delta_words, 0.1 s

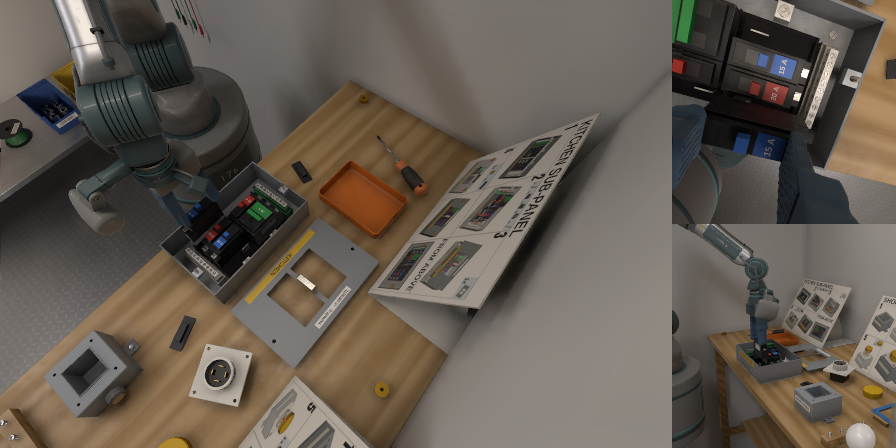R -284 580 312, -6 100 -7, -62 -9 -78, 56. Base. Camera 713, 0 89 45, 100 1 0

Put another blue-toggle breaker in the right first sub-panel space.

R right 1 down 9 tipaway 0 close 11 B500500500
